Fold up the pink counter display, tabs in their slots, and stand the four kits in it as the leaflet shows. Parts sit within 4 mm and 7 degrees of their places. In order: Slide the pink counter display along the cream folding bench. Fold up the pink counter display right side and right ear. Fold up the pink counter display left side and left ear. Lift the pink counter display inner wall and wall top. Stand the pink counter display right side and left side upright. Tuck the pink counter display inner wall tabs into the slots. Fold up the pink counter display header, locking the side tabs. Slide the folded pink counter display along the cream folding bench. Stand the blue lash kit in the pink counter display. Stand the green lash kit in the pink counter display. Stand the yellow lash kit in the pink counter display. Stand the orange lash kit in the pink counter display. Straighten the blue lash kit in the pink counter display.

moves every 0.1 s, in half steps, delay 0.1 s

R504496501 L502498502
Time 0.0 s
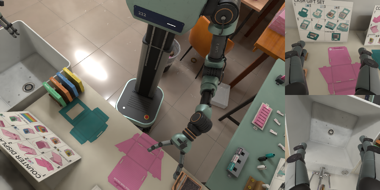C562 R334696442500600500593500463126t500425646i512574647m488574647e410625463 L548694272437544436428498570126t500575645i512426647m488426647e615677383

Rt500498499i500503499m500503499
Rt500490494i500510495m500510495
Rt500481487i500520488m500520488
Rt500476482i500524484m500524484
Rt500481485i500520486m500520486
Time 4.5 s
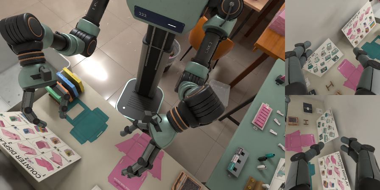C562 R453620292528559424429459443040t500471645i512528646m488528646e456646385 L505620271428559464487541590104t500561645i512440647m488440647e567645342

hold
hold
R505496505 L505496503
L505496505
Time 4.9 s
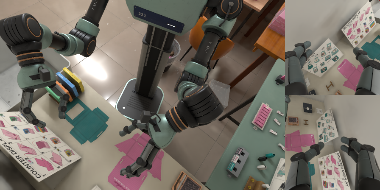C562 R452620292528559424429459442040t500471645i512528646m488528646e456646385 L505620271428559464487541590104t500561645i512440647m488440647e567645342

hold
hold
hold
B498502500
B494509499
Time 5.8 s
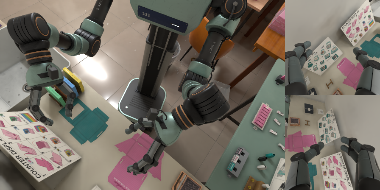C562 R461621296528559424428460443040t500471645i512528646m488528646e469646390 L514620274428559464488541591104t500561645i512440647m488440647e581646345

L511496502 B466546496
B464550495
B462552495
B463551496
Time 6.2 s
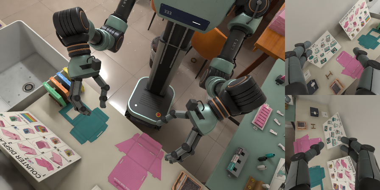C562 R483620303527559424428459444040t500471645i512528646m488528646e488646395 L536620281427559465489541591104t500561645i512440647m488440647e598645349

B465548496
B468544496
B472539497
B478532497
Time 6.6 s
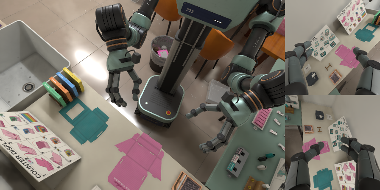C562 R508620310525559423427459445040t500471645i512528646m488528646e513646403 L560620287426559466490541591104t500561645i512440647m488440647e623645355

B484522498
L490500502 B490513499
hold
hold
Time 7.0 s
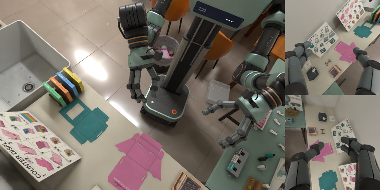C562 R520620313525559423427459445040t500471645i512528646m488528646e525646406 L572620290426558466491541591104t500561645i512440647m488440647e635645358

hold
hold
hold
hold
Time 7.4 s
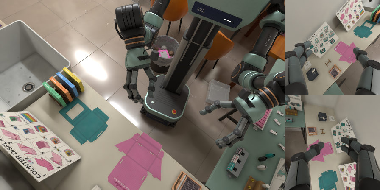C562 R518620313525559423427460445040t500471645i512528646m488528646e525646406 L570620290427559466491541591104t500561645i512440647m488440647e635645358

hold
hold
hold
hold
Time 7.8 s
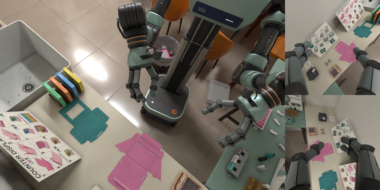C562 R519620314525559423427459445040t500471645i512528646m488528646e525646406 L571620291426559466491541591104t500561645i512440647m488440647e635645358

hold
R503502504 L503502504
R503508504e500510498 L505510503e500510498
R503516504e500518498 L503516504e500518498
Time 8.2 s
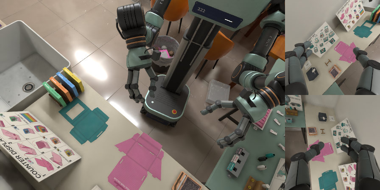C562 R519621313525559423427459445040t500471645i512528646m488528646e525646406 L571620290426559466491541591104t500561645i512440647m488440647e635646358

R502524502e500524498 L500524502e500524498
R500530502e500530498 L500530502e500530498
R500538502e500538498 L500538502e500538498
R502542502e500542500 L502542502e500542500
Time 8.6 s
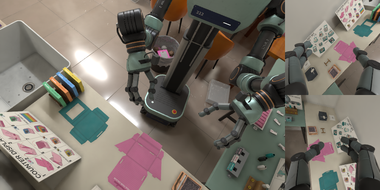C562 R519627313525559423427459445040t500471645i512528646m488528646e525654406 L571627291426559466491541591104t500561645i512440647m488440647e635654358

R503546504e502544502 L503546504e500544502
R503548504e500544502 L503548504e500544502
R500540502e500540500 L500540502e500540500
R500542502e500540500 L500540502e500540500
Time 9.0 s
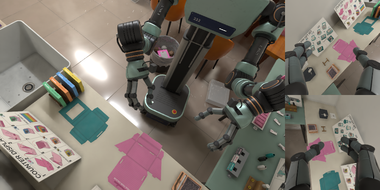C562 R519638313525559423427459445040t500471645i512528646m488528646e526664407 L571638291426559466491541591104t500561645i512440647m488440647e635664359

R500536502e500536498 L500534502e500536498
R503538504e500538498 L503538504e500538498
R503536504e500538498 L503538504e500538498
R503536504e500538498 L502536502e500538498
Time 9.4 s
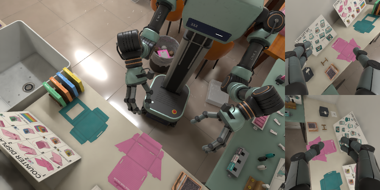C562 R519646313525559423427459445040t500471645i512528646m488528646e526671407 L571646291426559466491541591104t500561645i512440647m488440647e635671359

R502538502e500538498 L500538502e500538498
R500538502e500538498 L500538502e500538498
R500540502e500540498 L501540504e500540500
R500538502e500538498 L503538504e500538498
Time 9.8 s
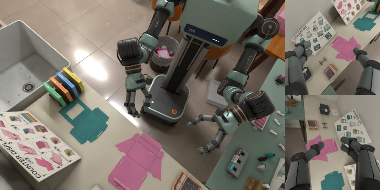C562 R519655313525559423427459445040t500471645i512528646m488528646e526680407 L571655291426559466491541591104t500561645i512440647m488440647e635680359

R502540502e500540500 L502540502e500540500
R503538504e500540500 L502538502e500538498
R503536504e500538498 L502538502e500538498
R500536502e500538498 L500536502e500538498
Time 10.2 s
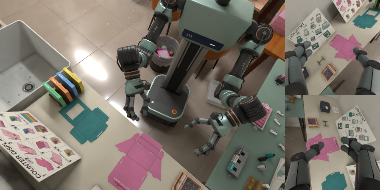C562 R519665314525559423427459445040t500471645i512528646m488528646e526691407 L571665291426559466491541591104t500561645i512440647m488440647e635691359

R500538502e500538498 L500538502e500538498
R500540502e500540498 L501540504e500540498
R502542502e500542498 L503542504e500542500
R502540502e500540500 L502540502e500540500
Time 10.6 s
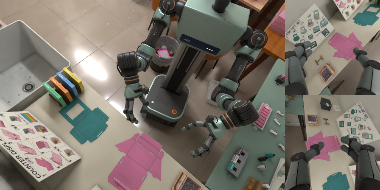C562 R519673313525559423427459445040t500471645i512528646m488528646e526698407 L571673291426559466491541591104t500561645i512440647m488440647e635698359

R503538504e500538500 L502538502e500538498
R501538504e500538500 L500538502e500538498
R500536502e500536498 L500536502e500536498
R500536502e500536498 L500536502e500538498
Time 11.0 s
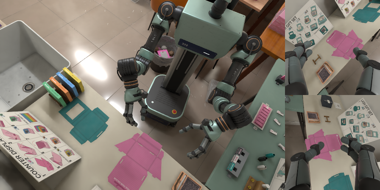C562 R519682314525559423427459445040t500471645i512528646m488528646e526707407 L571682291426559466491541591104t500561645i512440647m488440647e635707359

R502536502e500538498 L502536502e500538498
R502536502e500538498 L502536502e500538498
R502536502e500538498 L500538502e500538498
R500540502e500540500 L501540504e500540500
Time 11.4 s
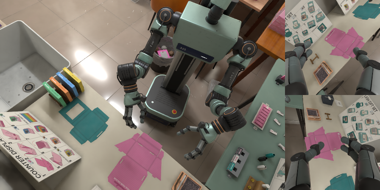C562 R519692313525559423427459445040t500471645i512528646m488528646e526718407 L571692290426559466491541591104t500561645i512440647m488440647e635718359

R500540502e500540500 L501538504e500540500
R500538502e500538498 L502536502e500538498
R502536502e500538498 L502538502e500538498
R503536504e500538498 L502538502e500538498
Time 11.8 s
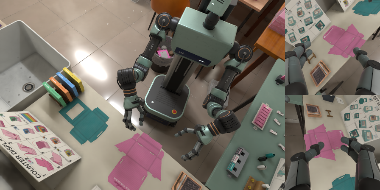C562 R519700313525559423427459445040t500471645i512528646m488528646e526725407 L571699291426559466491541591104t500561645i512440647m488440647e635725359

R500532502e499534496 L500532502e499534496
R500526502e497530494 L500526502e497530494
R500518502e499522496 L500518502e499522496
R502508502e500512498 L502508502e500510498
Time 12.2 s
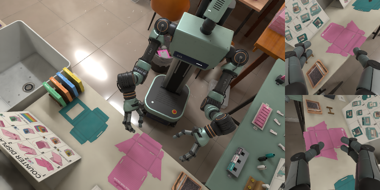C562 R519708313525559423427459445040t500471645i512528646m488528646e525734406 L571708291426559466491541591104t500561645i512440647m488440647e635734358

R503502504 L503502504
hold
R500500502 L500500502
hold
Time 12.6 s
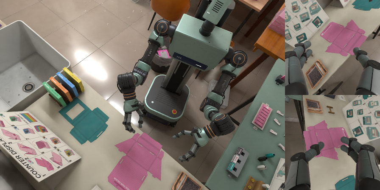C562 R519709314525559423427459445040t500471645i512528646m488528646e525734406 L571709291426559466491541591104t500561645i512440647m488440647e635734358

hold
L486512490498498502500
R502502500 L472526477499496504500
R497516484502502500500 L460538466497494507500
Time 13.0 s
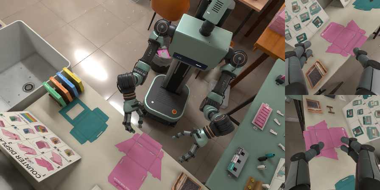C562 R519709314525559423427459445040t500471645i512528646m488528646e525735406 L569711289426558465489541591104t500561645i512440647m488440647e634735359

R494534467502506500500 L452546460495492509500
R494550452502508500500 L450548458496492511500
R492560444504510499500 L450548458498492511500
R490562441504510499500 L450548456495492509500
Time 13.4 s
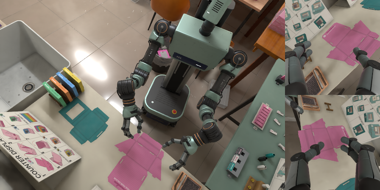C562 R518716307523560423425460447040t500471645i512528646m488528646e528735405 L559719281425553461483542589104t500561645i512440647m488440647e631736361

R490560441502510502500 L450546458495492509500
R490560441502510500500 L448546458496492511500
R490560443504510499500 L450544458496492511500
R490560443504510499500 L450544460495492509500
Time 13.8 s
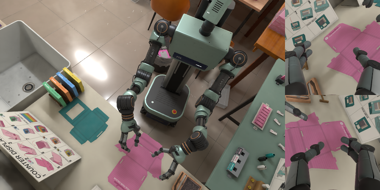C562 R515730293518562424421463451040t500471645i512528646m488528646e532733402 L548730271424547456476542587104t500561645i512440647m488440647e628733362

R491556447502510502500 L455542463495492509500
R491550461502508502500 L467540473
R496540476 L481536483498496502500
R498530488 L492528491498498502500
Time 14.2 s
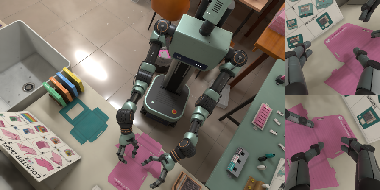C562 R513743281513565425418464455040t500471645i512528646m488528646e533726398 L538740262423542451469543585104t500561645i512440647m488440647e624725359

R499522496 L500520498
R500516502 L502516502
R501512504 L503510504
R501510504 L503508504
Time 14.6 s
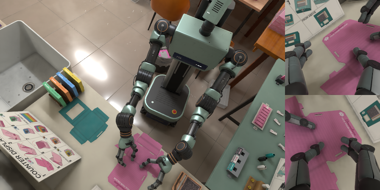C562 R512749279512564424418464456040t500471645i512528646m488528646e533725397 L537745260423540450468543584104t500561645i512440647m488440647e624723357

R498510502 Lt500501500
hold
Rt500498501 Lt500502500
Lt500502500
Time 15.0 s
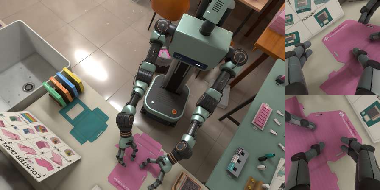C562 R513749279513564424418464456038t500472645i512528646m488528646e533725397 L537746261423540450468542585103t500561646i512440647m488440647e624722357

R498508502t500497501
R498506502 Lt500503500
R499506506 L503506504499502496500
R502506512t500497501 L504506510501504494500
R507506517 L505506515501506494500
R510506523500502500500t500496501 L508506521501510492500t500504499
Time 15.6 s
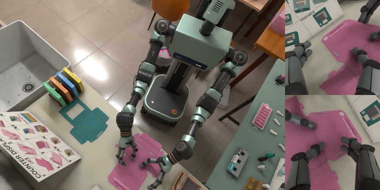C562 R513749281512564424418464456037t500473645i512528646m488528646e533728398 L537746262423542453470542586102t500559646i512440647m488440647e624723357

R513506526t500495501 L508504523502512489500t500505499
R513506528t500495501 L508506523502512489500t500506499
R513506526t500494501 L508506523502514489500t500506499
R513506528 L508506525504514489500
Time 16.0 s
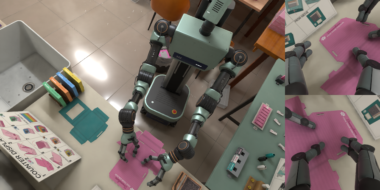C562 R515749286512563424417464457038t500472645i512528646m488528646e536735402 L538746266421547460481542589103t500560646i512440647m488440647e625724358

R515506530 L507506527504514489500t500506499
R516506532 L507508529504516489500
R516506532500500500500t500494501 L507508531504516487500t500506498
R516506534t500495501 L507508531504516487500
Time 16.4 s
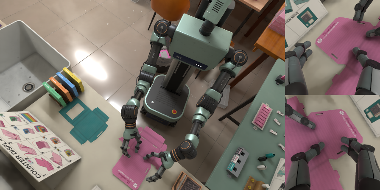C562 R518749291512563423417464458039t500471645i512528646m488528646e538740405 L539746271421553469491540591103t500561646i512440647m488440647e625724357

R516506536 L508508533504518487500t500506498
R518506535t500495501 L508508533504518487500
R515506530 L507508529502516489500t500506499
R512506522502502500500 L506508523503512491500
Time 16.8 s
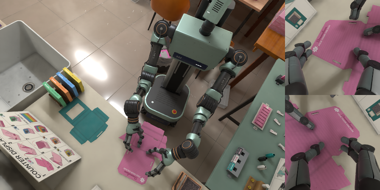C562 R522749299512563423417464458039t500471645i512528646m488528646e542747410 L540746278423561481507537593105t500562645i512440647m488440647e625723357

R506506513 L504508513501506494500
hold
hold
R500492502 Lt500504500
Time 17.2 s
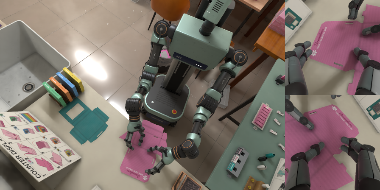C562 R522749300511563423416464459039t500471645i512528646m488528646e543748411 L541746280424562484510536593105t500562645i512440647m488440647e625723357

R500478502500496502500t500494501 L503506504
R499470496500488502500t500498500 L503490504
R498474490502480500500t500503499 L503476504498496498500
R500484486502474500500 L509468507498486498500t500501500
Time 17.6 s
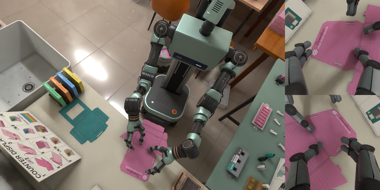C562 R522745299515563424419464453044t500467646i512528646m488528646e541746410 L541745279424563483510536593108t500565645i512440647m488440647e625723357

R500494486502472502500 L516476509500476498500t500497500
R498506490500480502500t500502500 L517492505500474498500t500496500
R499516492500488500500 L513508502500478498500
R499520496 L506518499
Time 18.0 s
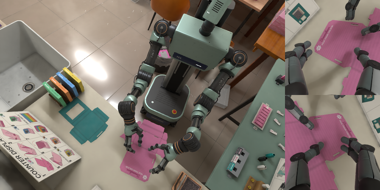C562 R522745296527564429429464440040t500470645i512528646m488528646e535739406 L544742280429564471495536593105t500563645i512440647m488440647e624729362

R500518498 L502522500502496500500
R502514500 L502518500
R502512502 L502514502
L502508502
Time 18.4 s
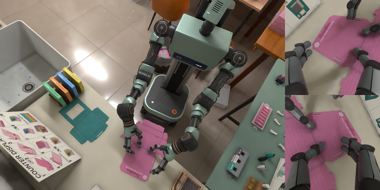C562 R522749296528564429429464439039t500472645i512528646m488528646e534740406 L544746280430564469492536593104t500562645i512440647m488440647e624732363

R500506502
hold
Rt500498500
Rt500497501 Lt500501501
hold
L500506500
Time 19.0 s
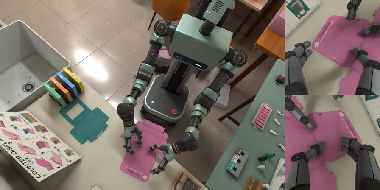C562 R522749296529564429429464439038t500472645i512528646m488528646e534740406 L544746280430564469491535593104t500561646i512440647m488440647e624732363

R501506508t500496501 L496506499t500501500
R501506516 L493508497
R501506520 L489508498
R501506518t500495501 L489508498
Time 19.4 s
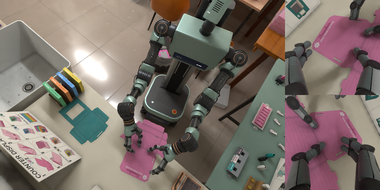C562 R523749298528564429429464439038t500473645i512528646m488528646e534742408 L543746279430564470492535593105t500562646i512440647m488440647e624730362

R500506512t500495501 L491508497
Rt500494501
Lt500499500
Rt500493501
R500502502 L498504500
R500488502t500492501 L498490500
